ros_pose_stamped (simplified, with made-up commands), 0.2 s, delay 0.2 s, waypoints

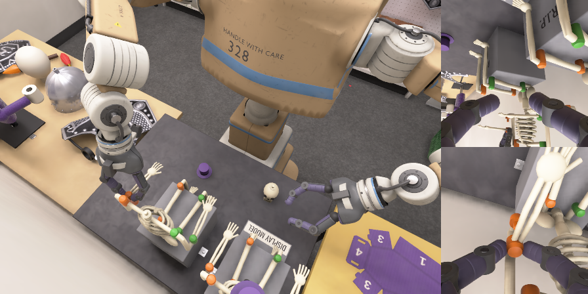R 544 -88 282, 30 7 -95, -28 96 -2, 12, tips 0 -14 146, 0 14 146. L 376 241 252, 41 -65 -64, 85 53 0, 28, tips 0 22 146, 0 -22 146. Base. Camera 610 195 832, -43 -27 -86, -52 85 0
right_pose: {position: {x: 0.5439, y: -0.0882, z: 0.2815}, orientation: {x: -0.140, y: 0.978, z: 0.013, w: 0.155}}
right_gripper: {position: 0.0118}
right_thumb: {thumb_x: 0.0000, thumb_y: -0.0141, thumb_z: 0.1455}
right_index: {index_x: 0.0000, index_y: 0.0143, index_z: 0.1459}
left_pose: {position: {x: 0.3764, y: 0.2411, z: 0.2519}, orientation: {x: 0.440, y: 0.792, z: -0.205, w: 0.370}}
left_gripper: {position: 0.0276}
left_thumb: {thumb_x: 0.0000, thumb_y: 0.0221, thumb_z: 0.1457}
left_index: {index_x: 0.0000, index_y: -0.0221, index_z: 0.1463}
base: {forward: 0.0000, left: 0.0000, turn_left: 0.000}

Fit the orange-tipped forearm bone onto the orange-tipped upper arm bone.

right_pose: {position: {x: 0.5449, y: -0.0890, z: 0.2762}, orientation: {x: -0.149, y: 0.982, z: 0.020, w: 0.117}}
right_gripper: {position: 0.0000}
right_thumb: {thumb_x: 0.0000, thumb_y: -0.0091, thumb_z: 0.1438}
right_index: {index_x: 0.0000, index_y: 0.0071, index_z: 0.1431}
left_pose: {position: {x: 0.3764, y: 0.2412, z: 0.2519}, orientation: {x: 0.442, y: 0.791, z: -0.205, w: 0.371}}
left_thumb: {thumb_x: 0.0000, thumb_y: 0.0222, thumb_z: 0.1457}
left_index: {index_x: 0.0000, index_y: -0.0222, index_z: 0.1463}
base: {forward: 0.0006, left: 0.0001, turn_left: 0.000}
